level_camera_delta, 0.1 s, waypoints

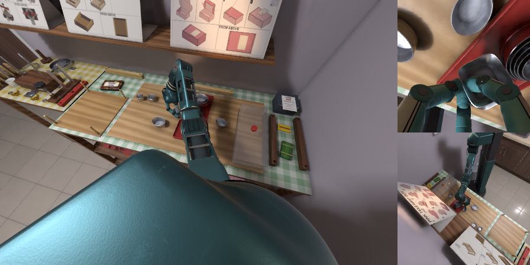R -112 561 449, 10 96 -27, 99 -13 -11, 0, tips 0 -7 152, 10 6 153, -6 4 152. Base. Head 49 59. Camera 651, 0 85 52, 100 0 0

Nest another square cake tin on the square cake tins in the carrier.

R500501500500500500499t500510494i486492491m511493492 B500500500 E499500
